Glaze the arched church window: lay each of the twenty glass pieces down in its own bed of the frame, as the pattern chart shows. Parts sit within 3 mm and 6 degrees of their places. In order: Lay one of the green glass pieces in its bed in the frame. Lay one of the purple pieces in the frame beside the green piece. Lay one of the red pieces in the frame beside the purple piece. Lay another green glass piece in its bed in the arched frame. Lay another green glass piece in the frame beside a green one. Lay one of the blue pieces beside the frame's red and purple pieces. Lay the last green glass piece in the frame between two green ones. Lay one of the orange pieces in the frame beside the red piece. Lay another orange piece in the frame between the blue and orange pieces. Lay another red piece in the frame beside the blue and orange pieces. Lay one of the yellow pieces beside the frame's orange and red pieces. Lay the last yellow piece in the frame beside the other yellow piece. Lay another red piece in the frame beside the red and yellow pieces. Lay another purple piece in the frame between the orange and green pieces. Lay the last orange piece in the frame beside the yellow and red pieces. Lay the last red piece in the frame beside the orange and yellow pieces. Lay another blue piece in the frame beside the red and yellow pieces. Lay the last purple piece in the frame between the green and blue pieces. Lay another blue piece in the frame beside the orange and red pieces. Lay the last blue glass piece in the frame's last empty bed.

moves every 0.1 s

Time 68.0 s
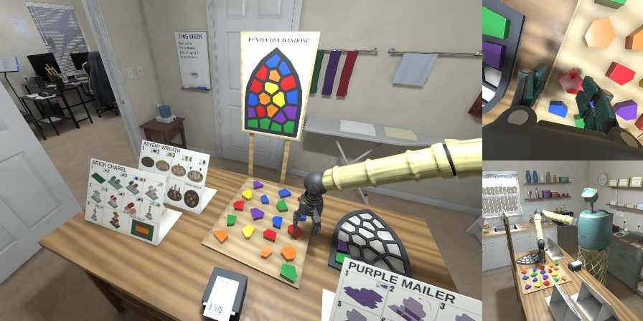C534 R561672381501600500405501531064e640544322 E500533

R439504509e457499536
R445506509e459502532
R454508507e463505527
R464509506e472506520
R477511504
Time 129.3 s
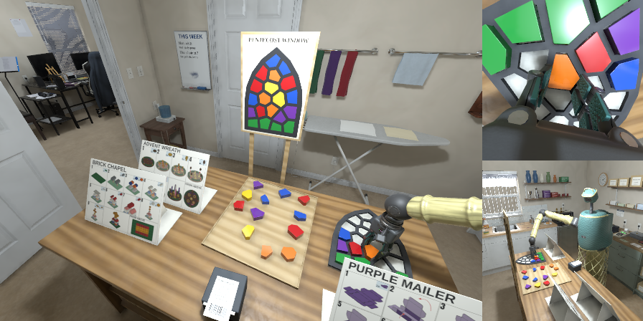C534 R632683365500600500456500590047e675556276 E500533

R500505500
hold
hold
R500501499500499500510
R500501500500499500507
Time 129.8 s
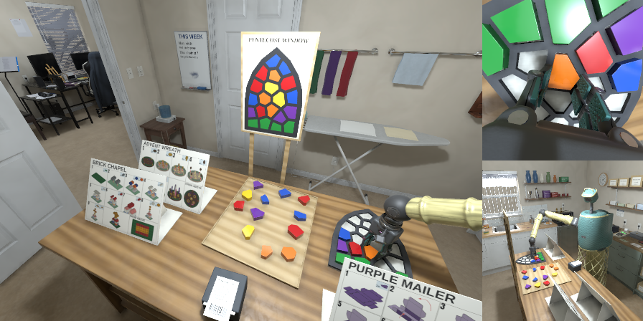C534 R632685365500600500455500589048e674556277 E500533

R500500500500500500500
R499499500
R499496499
R499491500
R496485500
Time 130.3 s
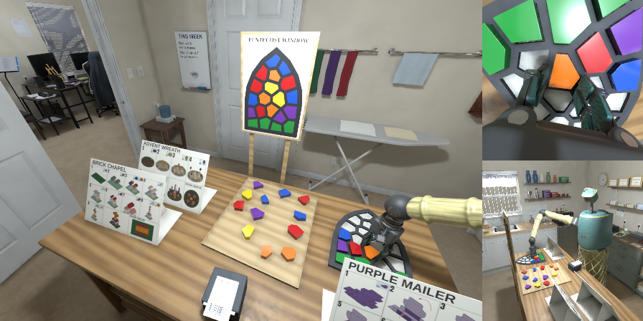C534 R632683365500600500455500589054e675555276 E500533

R491479500500499500500e501495494
R479477501500495500516e498492500
R463481501500489500500e492486513
R450487502500483499500e485482526
R442491502500478499500e480482534
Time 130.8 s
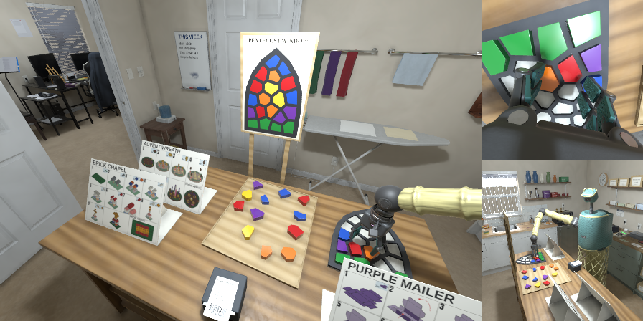C534 R617674366500600501442500581070e671550280 E500533

R439495501499475500500e477484538
R438496501500473501500e473485541
R437499502500471501500e471486542
R438500502500471500500e468490543
R438500502500472500500e466492542
